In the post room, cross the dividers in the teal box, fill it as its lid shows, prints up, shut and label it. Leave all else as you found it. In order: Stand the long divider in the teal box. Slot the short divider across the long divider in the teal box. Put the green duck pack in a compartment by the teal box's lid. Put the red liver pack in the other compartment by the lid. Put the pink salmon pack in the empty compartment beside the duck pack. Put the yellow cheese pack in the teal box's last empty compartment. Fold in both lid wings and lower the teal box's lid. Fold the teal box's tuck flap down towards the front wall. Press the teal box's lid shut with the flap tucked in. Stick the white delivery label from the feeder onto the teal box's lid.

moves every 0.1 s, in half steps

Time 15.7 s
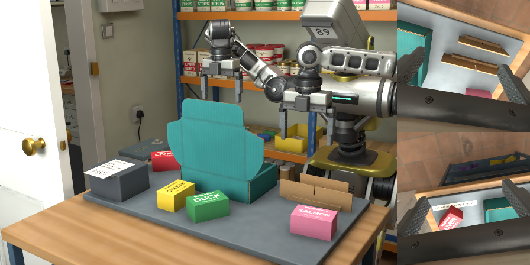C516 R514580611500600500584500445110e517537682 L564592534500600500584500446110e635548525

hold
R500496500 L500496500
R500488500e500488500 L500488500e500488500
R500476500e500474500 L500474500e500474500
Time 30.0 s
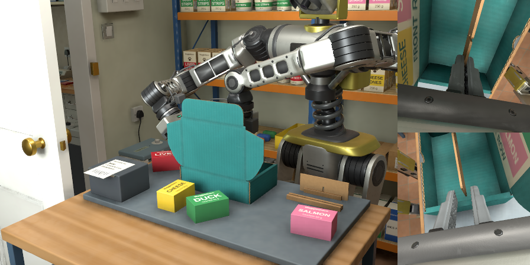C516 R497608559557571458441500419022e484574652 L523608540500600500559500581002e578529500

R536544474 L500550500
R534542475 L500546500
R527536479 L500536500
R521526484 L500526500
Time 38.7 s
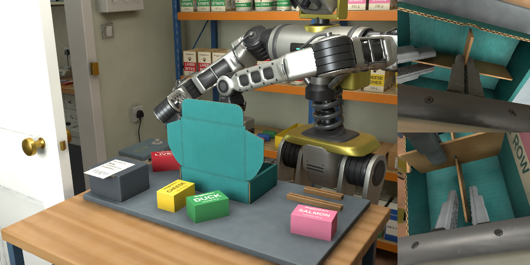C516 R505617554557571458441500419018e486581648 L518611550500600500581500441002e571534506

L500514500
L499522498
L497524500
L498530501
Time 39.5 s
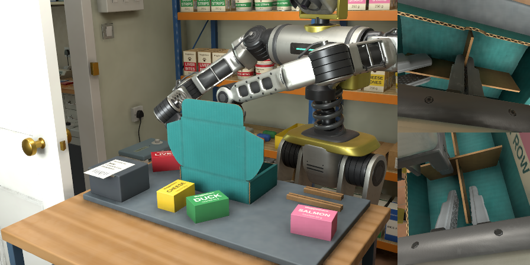C516 R505617554557571458441500419018e486581648 L518618550500600500581500441002e570538507

hold
hold
R487486509 L500502500500500500520
R473468518 L500498500
R461454526500502500500 L500480500
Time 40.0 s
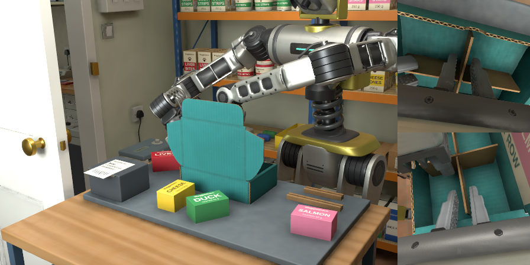C516 R501613556557571458441500420018e485579649 L518618550500600500581500441022e570538507

R457450532503506503500 L500454500500500500540e503464500
R456458538512514514500 L500426497498500501540e507454496
R459472541520526523500 L499406493500500500540e515446493
R459486538528534529500 L498390486500500500540e519444491
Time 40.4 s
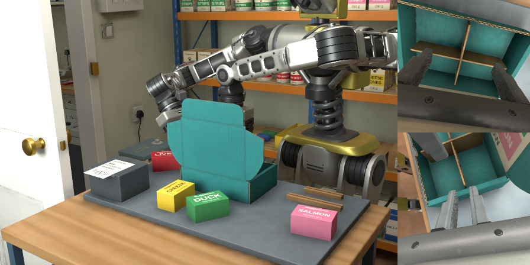C516 R492605565542581459430500429018e483570656 L518601549500600500581500441101e572529505

R459498538532538531540 L499382480500500500514e523442493
R456500535531536526540 L496378474
R455502534530532522540 L495378467500498500500
R456500538536534519540 L490384455499496498500
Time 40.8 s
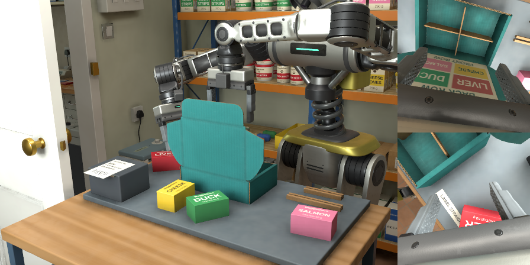C516 R482605573516595472414500450089e481565659 L517574543499600500581501441104e577517504

R459496544541540520529 L481394442499494498500
R455500542544542520500 L471420421500490500500
R455506537543540516500 L466450403498482501500
R461506526536532511500 L466498391496470501500
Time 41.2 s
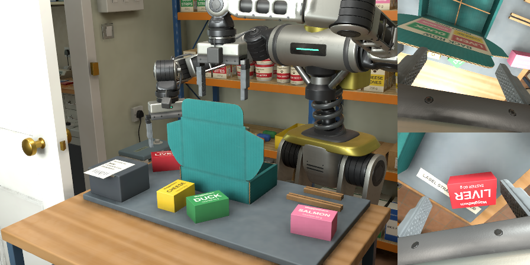C516 R474605581501600498403500475104e479563652 L512560528499600500585500448104e580512505

R473504518527522506500e492492470 L472542395496458501500
R487502509513512502500e495492486 L479582412494446502500
Re499498496 L482604434491436502500
L477616459490428501500
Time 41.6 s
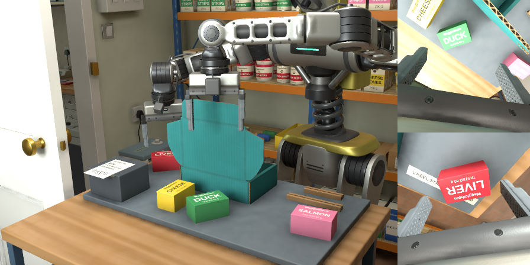C516 R471606583499600510401500486104e478562649 L506577508500600495600500491104e578519502

R500502500500498500500 L469618477492424499500
R500502500 L468614491493432501500
L472604498494448500500
L480580501496468501500
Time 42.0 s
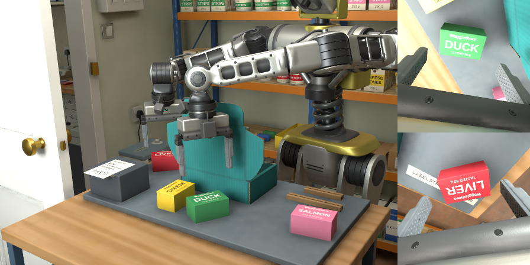C516 R471606583499599510401500485104e478562648 L500598506504600491595499533104e569532508

L490556504497484500500
L496528501
hold
L500500500
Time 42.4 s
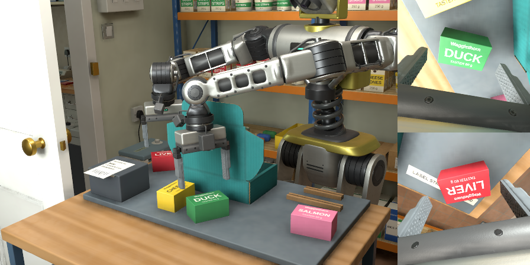C516 R471606583499599510401500485104e478562648 L499606506505599490592500539104e567537510

hold
L500502500500500500496
L500518500
L500538500
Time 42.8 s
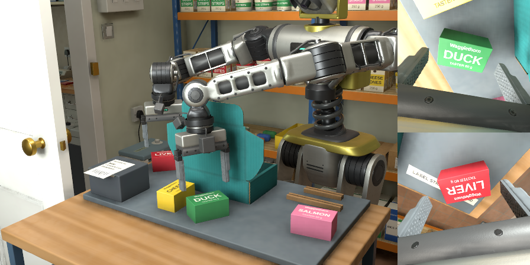C516 R471606583499600510401500485104e478562648 L499609506505599490592500539100e567538510

L502544499500500500496
L502540499
L500526500501500502496
L498512501
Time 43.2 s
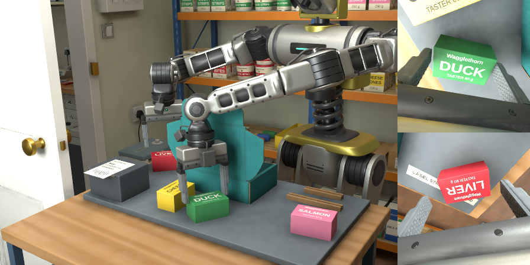C516 R471606583499600510401500485104e478562648 L499616506504599491592500539092e566543511

L500502500500500500496
hold
L500500500500500500496
hold
L500500500500500500496
hold
L500496500
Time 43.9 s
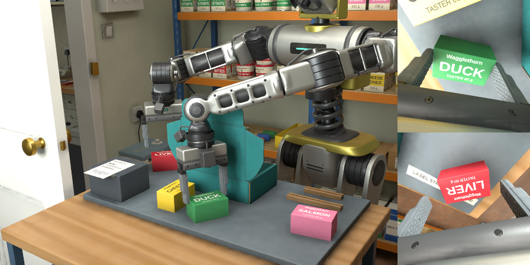C516 R471606583499600510401500485104e478562648 L499616506504599491592500539087e566543511

L500478500
L500454500498502501500
L497422505498508501500e508446493
L495398510500514500500
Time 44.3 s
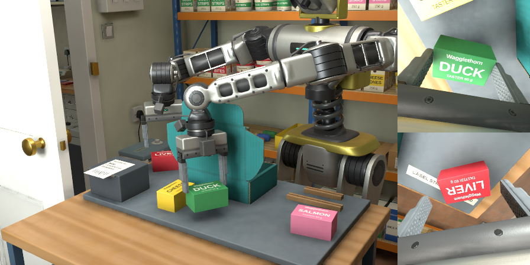C516 R471606583499599510401500485104e478562648 L498606506503599490593501537086e567536510

L495382515500520500500
L495376518500524503500
L496372520500526503500
L498372523498526501500
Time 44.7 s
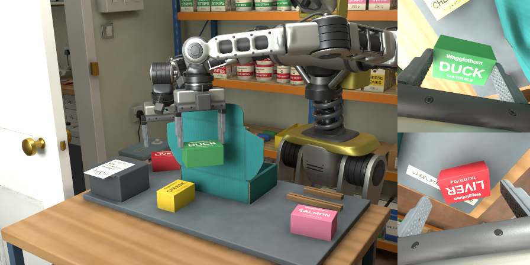C516 R471606583499599510401500485104e478562648 L497580510500599489598502521086e569522510

L501376528498528501500
L507380536500532503500
L522392553501538504500
L538412571501542504500
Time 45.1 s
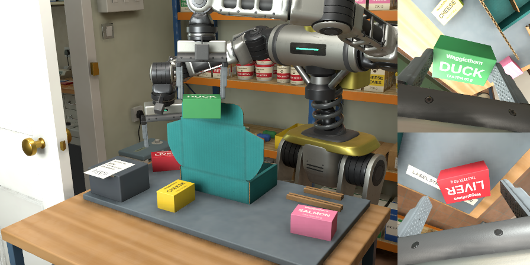C516 R471606583499599510401500485104e478562648 L499557516496599489600504500086e573510512

L549450590501546504500
L552488606503548503500e534474487
L539522612503552503500
L520550605503552503500
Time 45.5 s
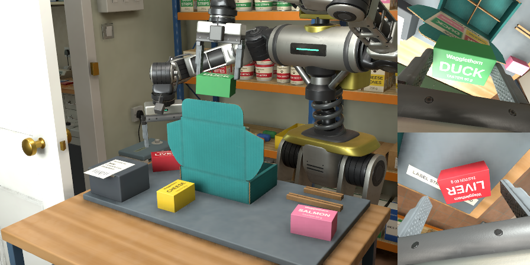C516 R471606583499599510401500485104e478562648 L510550539488599493592508461086e580504510

L499584575503538503500
L484612540501524502500
L478626517503514500500
L474626507501508502500
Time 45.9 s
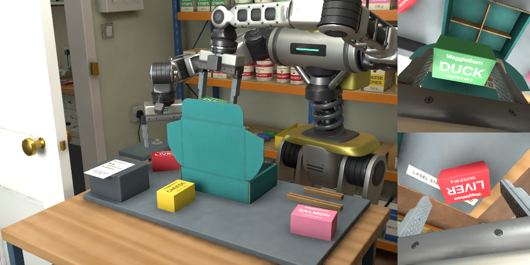C516 R471606583499600510401500485104e478562648 L508571550486599497581509442086e574514509

L473618497
L475608490500502500500
L480582486
L485556486
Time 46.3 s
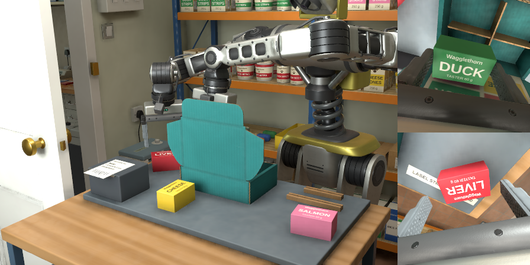C516 R471606583499599510401500485104e478562648 L503594549486599498580510441086e569527510

L492526491
hold
hold
hold
hold
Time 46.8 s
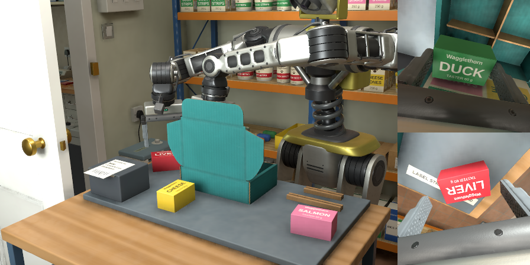C516 R471606583499600510401500485104e478562648 L502598548486599498580510441086e568529510

R501520502500500500496 L500518500
R501540502 L500534500e498508501
R501546502 L500540500e497510503
R500538500500500500496 L500534500e494518502
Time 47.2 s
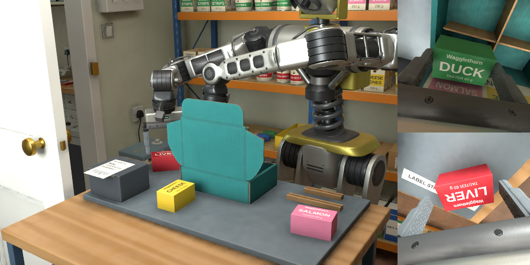C516 R471613583499599510401500485100e478564649 L502603548486599498580510441086e567530510

R500524500 L503532500e497518500
R500512500500500500496 L502530499
L502524499
R500500500500500500496 L500520500
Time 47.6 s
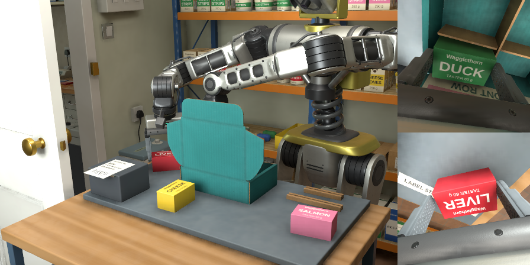C516 R471616583499599510401500485092e479565649 L502610548486599498580510441086e567534511

L500512500
R500500500500500500496 L500506500500500500512
R500500500
hold
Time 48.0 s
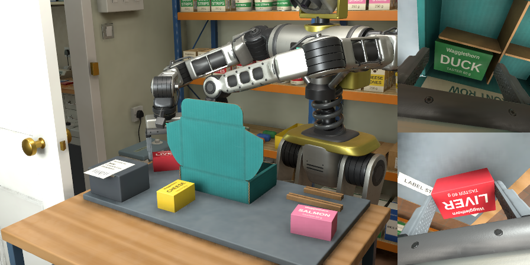C516 R471616583499599510401500485087e479565649 L502611548486599498580510441098e567535511

hold
R500500500500500500496
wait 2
R500478500 L500482500
R500456500500496500500 L506462498
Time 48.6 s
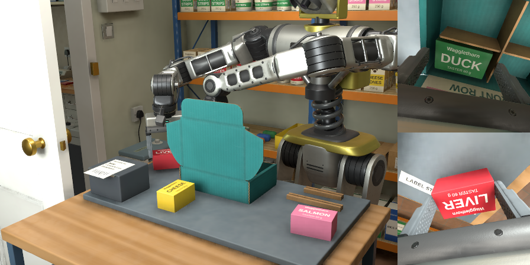C516 R471613583499599510401500484086e479565649 L502609548486599498580510441098e567534511

R504446505498480501500 L526460488498498501500
R511452504500458503500 L553472475499498498505
R525464492500440503500 L582482460499496498500
R538474477500428503500 L601488449500496497500
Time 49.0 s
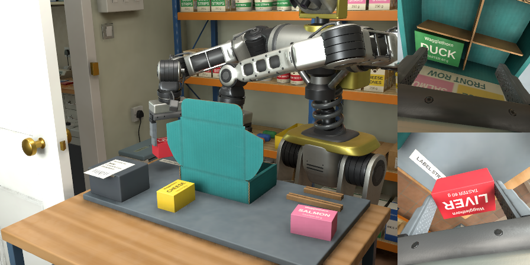C516 R474604582494599508412498452086e478561649 L515603541486599496581509442103e575528503

R552472460497420503500e489478469 L609492439499496496500
R563468445497418503500e486470451 L609496434497496497500
R576460431497414503500e488468431 L606500426497496497500
R585458424498410501500e490464421 L598502417499496496500
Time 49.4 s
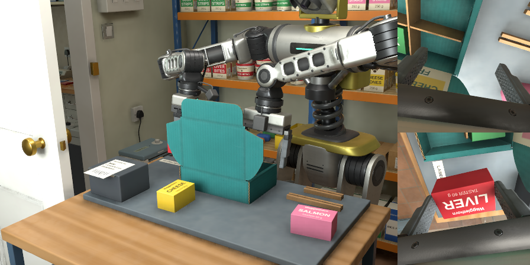C516 R489596570489599500458496409086e475556639 L538602526488599495583507445103e596525490

R582466426497414500500e495462422 L586506407
R575476434497422500500 L574510399499498498500
R569488442496426498500 L556512390499498498500
R567500447496426498500 L541512385499498496500e576512492
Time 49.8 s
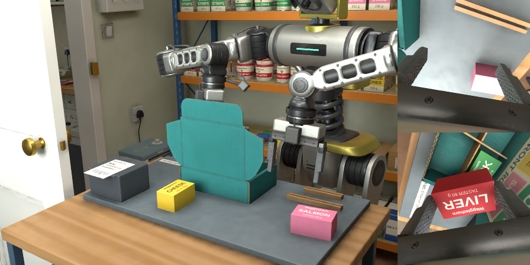C516 R503592557491599493509494401086e475551623 L551604507489599494584506446103e620527483

R562512446496428498500 L529510384499496496500e554506498
R558520444496428498500 L523506395496494495500e537502500
R552520438496430498500 L524504421495492494500e521504500
R544514432496434498500 L525504449496490493500e511500501
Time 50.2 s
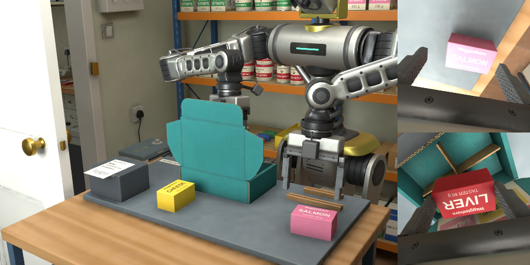C516 R517596543498599487564491423086e479553611 L557606484493599492587502450103e629528483

R534512439497446500500 L516504476496492495500
R522508452497462500500 L503500492
R510504472497480500500
hold
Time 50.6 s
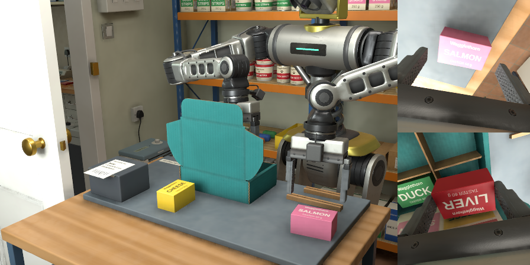C516 R521598534502599485580490441086e482553603 L558606482495599491588500452103e629528483

R500500500500500500500
hold
L500504500500500500496
R500512500 L500520500
R501524502 L501538502
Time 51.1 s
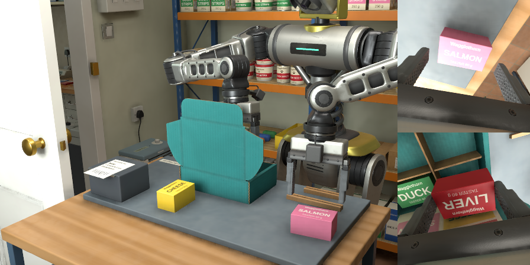C516 R521599534502599485580490441086e483554603 L558607482495599490588500452099e629529483

R501526502 L500544500500500500496
R500522500 L502540499
R500520500 L500524500500500500496
R500520500 L500510500
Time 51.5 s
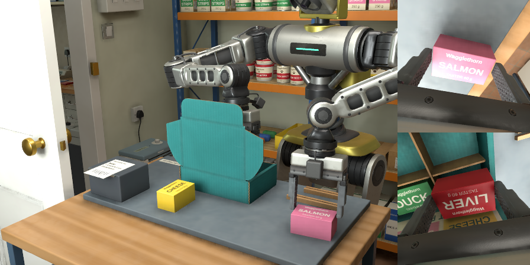C516 R521604534502599485580490441086e483556603 L559615482495599490588500452091e627532483

R497524503 L500504500500500500496
R494528505 L500502500
R493528504 L500500500500500500496
R497522503
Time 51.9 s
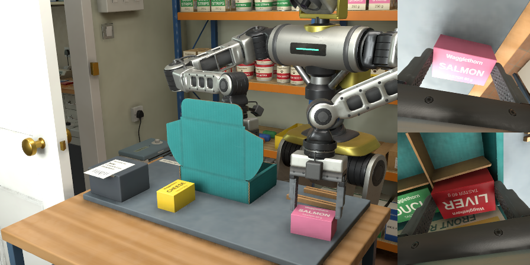C516 R520609535502599485580490441086e483559605 L558616482495599490588500452087e627532483

R500514500 L500500500500500500496
R500506500500500500512
hold
hold
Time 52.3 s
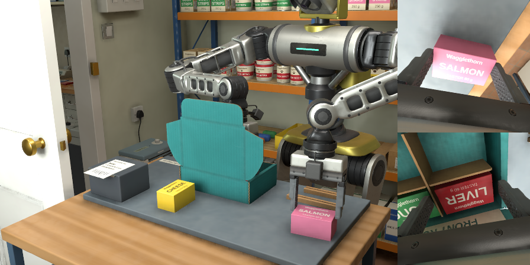C516 R520611535502599486580490441099e483559605 L558616482495599490588500452086e627532483

hold
hold
hold
R500480500 L497480505
R497458503500502500500 L492460515501502502500
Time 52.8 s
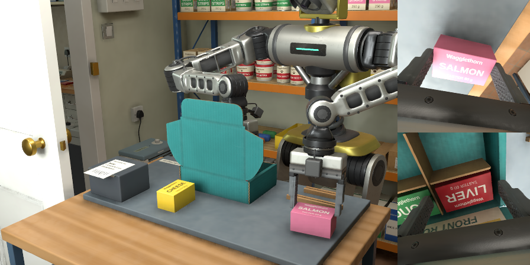C516 R520610535502599486580490441098e483559605 L558614482495599491588500452086e627532483

R482450521498520501500 L478454545503504503500
R462456544500542503505 L469458577504508505500
R439462564501564502500 L474462607504512507500e479476503
R426468580501580502500 L485464619506516510500e483476504
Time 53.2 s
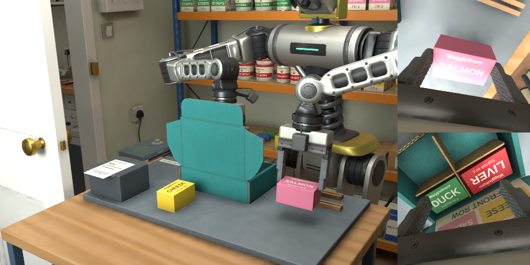C516 R510599545496599486554490416103e478554613 L553604501490599494584505446086e624527483

R420474585501588504500 L476460619505514509500
R421480582501590504500 L460456612504508505500
R421484580503590503500 L440460605503504503500
R424486577504592502500 L426468601e390474529
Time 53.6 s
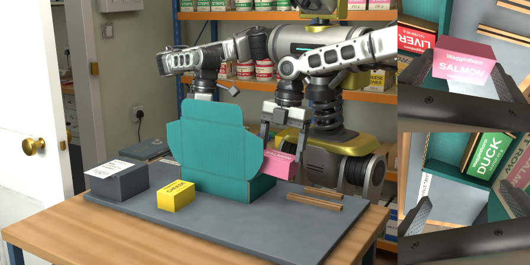C516 R496595561486599492499492400103e474552631 L546597522486599497581509442086e611522486

R426490570504592502500 L420478597e384476540
R429494565503590503500 L417484596
R434498555504590502500 L415492595
R437500547504590502500e499482530 L415500595
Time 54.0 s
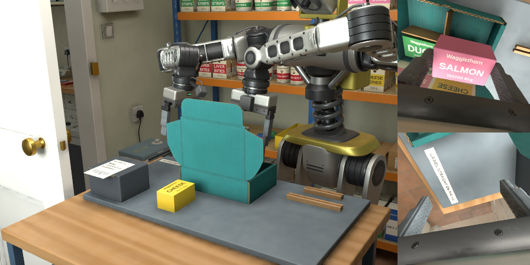C516 R481594576484599505436494423103e474550642 L528593543486599497581509442086e586519497

R441504536503590500500e500484518 L419506589
R444506525503590500500e500492506 L428512581
R450512512504590499500e499498490 L446520560
R453514498504590499500e497492479 L465524536
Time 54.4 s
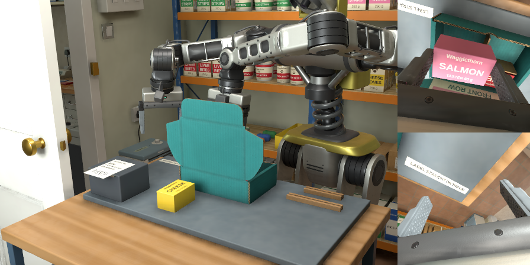C516 R467596582494598517401496489103e474548644 L512596562486599497581509441086e569522511

R456518486504588499500e498496470 L482514513
R456518474502586499500e499506459 L494506502
R460516463502578499500e500506452
R463512455502570499500
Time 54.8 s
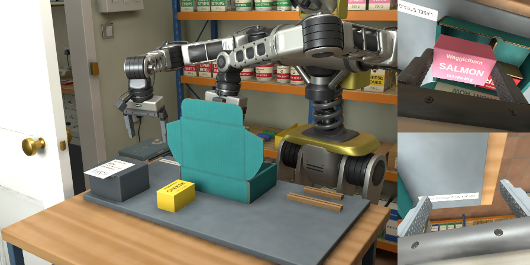C516 R458599575507598520412497548103e474548636 L511598563486599497580510441086e567524513

R464504446502562499500
R467496438502558499500
R485490428500558500500
R507488420499560498500
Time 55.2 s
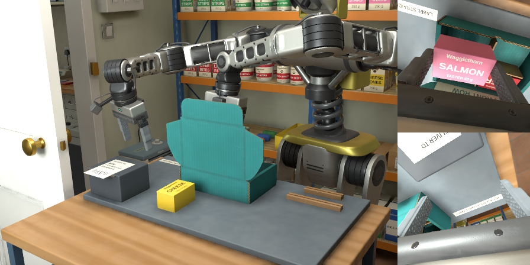C516 R453598561517597515442498582103e475548620 L511598562486599497580510441086e567524513

R527490415499564498500
R543492415499570498500
R551496421499570498500
R550502427499566498500
